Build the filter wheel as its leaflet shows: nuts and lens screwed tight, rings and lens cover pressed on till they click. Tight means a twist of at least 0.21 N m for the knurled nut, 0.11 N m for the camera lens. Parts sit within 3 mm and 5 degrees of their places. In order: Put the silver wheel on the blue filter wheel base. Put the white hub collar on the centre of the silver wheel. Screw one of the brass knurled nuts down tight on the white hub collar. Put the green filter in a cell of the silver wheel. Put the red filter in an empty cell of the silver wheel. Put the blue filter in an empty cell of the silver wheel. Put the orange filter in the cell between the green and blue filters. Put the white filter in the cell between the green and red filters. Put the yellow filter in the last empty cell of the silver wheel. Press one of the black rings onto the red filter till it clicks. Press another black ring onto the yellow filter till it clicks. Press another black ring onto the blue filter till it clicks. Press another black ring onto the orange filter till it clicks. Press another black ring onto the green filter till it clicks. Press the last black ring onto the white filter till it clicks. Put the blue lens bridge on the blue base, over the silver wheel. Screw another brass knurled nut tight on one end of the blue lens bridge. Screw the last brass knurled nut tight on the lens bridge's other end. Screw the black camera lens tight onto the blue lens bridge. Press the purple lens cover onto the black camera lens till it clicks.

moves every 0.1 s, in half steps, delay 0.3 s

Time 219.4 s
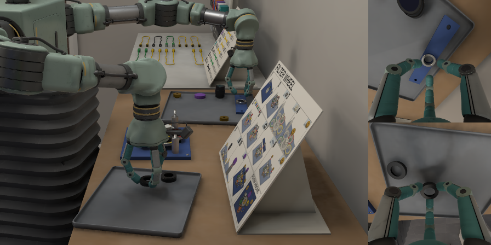C519 R478632536501600499446500416032t500476646i521512646m479512646e426557491 L553627699500600500557500582037t500527647i523487646m478487646e483561715

R443498621500470500500
R448498621501470502500i483492492m515490492
R451496622501470502500
R456494624501472502500
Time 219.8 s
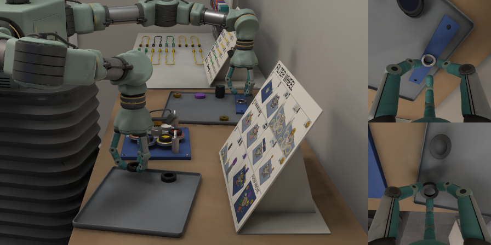C519 R469632556500600499461499408032t500476646i521512646m479512646e435555497 L553627699500600500557500582037t500527647i523487646m478487646e483561715

R462482623502472499500
R471470623502472499500
R480462623502472499500
R491458622501472502500
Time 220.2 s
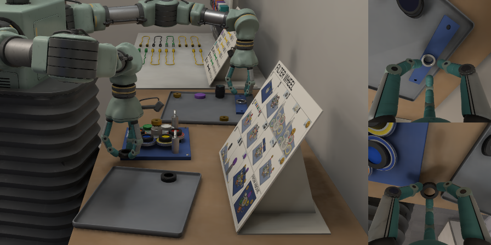C519 R462631579500600499479499402032t500476646i521512646m479512646e449556510 L553627699500600500557500582037t500527647i523487646m478487646e483561715

R506460622501474502500
R520462619501476502500
R539468612
R552474602502492499500
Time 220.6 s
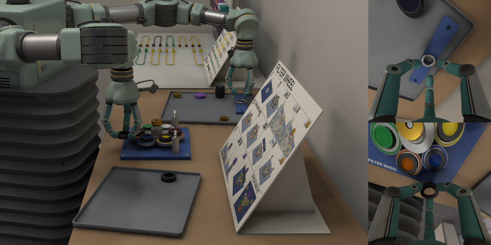C519 R461625597500600499493499400032t500476646i521512646m479512646e461552529 L553627699500600500557500582037t500527647i523487646m478487646e483561715

R559486580
R556498560
R542510535
R524518517
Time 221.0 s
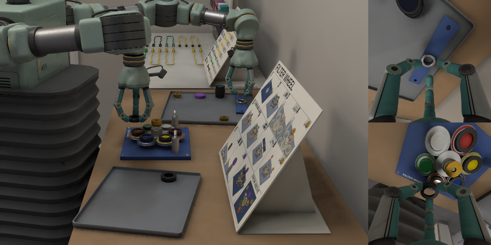C519 R470621616499600499500499400032t500476646i521512646m479512646e467549546 L553628700500600500557500582037t500527647i523487646m478487646e483561715

R507516505
hold
R497502499
hold
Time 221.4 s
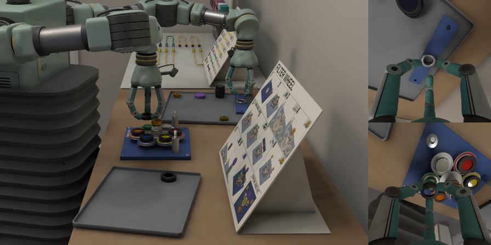C519 R475623620499600500500500400032t500476646i521512646m479512646e468551551 L553628699500600500557500582037t500527647i523487646m478487646e483561715

hold
Ri485491492
hold
R498498496
hold
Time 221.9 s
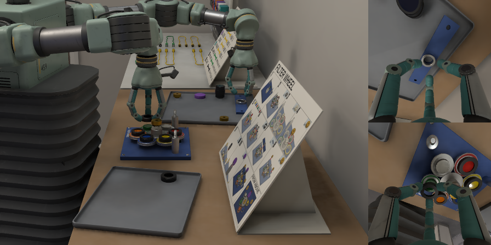C519 R475624620500600500500500400032t500476646i521512646m479512646e468551551 L553627699500600500557500582037t500527647i523487646m478487646e483561715

hold
hold
R497506495
R499514494
R499520494
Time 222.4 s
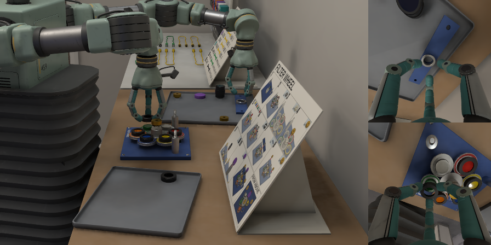C519 R475624620500600500500500400032t500476646i521512646m479512646e468551551 L553627699500600500557500582037t500527647i523487646m478487646e483561715

R498520496
R498520496
R497518499
R497516499
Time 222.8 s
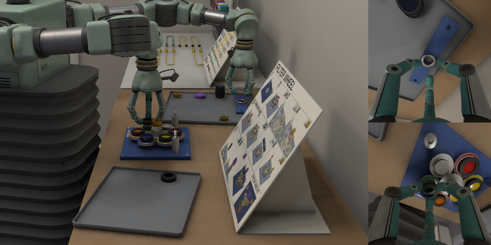C519 R475627619500600500500500400032t500476646i521512646m479512646e469553551 L553627699500600500557500582037t500527647i523487646m478487646e483561715

R497514499
R497510499
Ri485491493m516492493
hold
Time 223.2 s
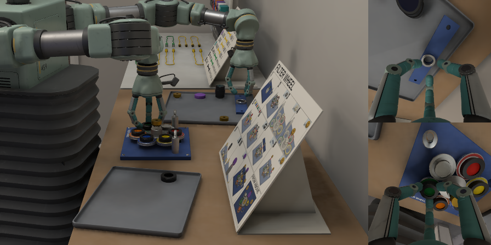C519 R475630619500600500500500400032t500476646i521512646m479512646e469555551 L553627699500600500557500582037t500527647i523487646m478487646e483561715

hold
R499498498
hold
hold
hold
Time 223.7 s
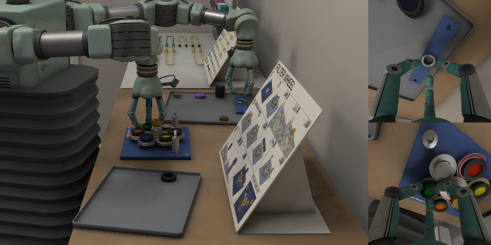C519 R475630619500600500500500400032t500476646i521512646m479512646e469555551 L553627699500600500557500582037t500527647i523487646m478487646e483561715

R497498499
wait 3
Rt500509496i489494495m511494495
Rt500503499i497498499m503498499
Rt500499500i501500500m499500500
Rt500498500i502501500m498501500
Rt500496500i503502500m497501500
Rt500496500i503502500m497502500
Ri503502500
Rt500499500i504502501m498501500
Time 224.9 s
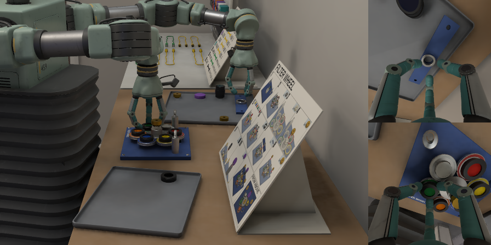C519 R475630619500600500500500400037t500473646i522513646m477513646e469555551 L553627699500600500557500582037t500527647i523487646m478487646e483561715

R498496496i504503501
R498490496
R498480496i504503501
R496460497500494500500
